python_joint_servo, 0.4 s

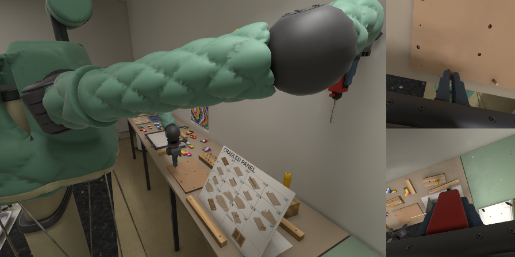R joints 105 43 -90 78 98 -102 34, 908 -327 1411, 0 0 -100, 4 -100 0, 42. L joints 79 58 -124 132 53 -64 93, 457 252 868, 0 0 -100, 15 -99 0, 6. Torso joints 852. Base. Camera 250 -824 1515, 27 89 -36, 95 -30 -3
right.servo_j([1.835, 0.746, -1.565, 1.353, 1.719, -1.783, 0.586])
right.gripper.move(0.042)
left.servo_j([1.380, 1.011, -2.166, 2.298, 0.926, -1.109, 1.630])
left.gripper.move(0.006)
torso.move(0.852)
base.move(0.000, 0.000, 0.000)

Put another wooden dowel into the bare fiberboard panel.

right.servo_j([1.837, 0.743, -1.565, 1.349, 1.719, -1.786, 0.584])
right.gripper.move(0.032)
left.servo_j([1.357, 1.012, -2.181, 2.300, 0.889, -1.100, 1.649])
left.gripper.move(0.000)
torso.move(0.851)
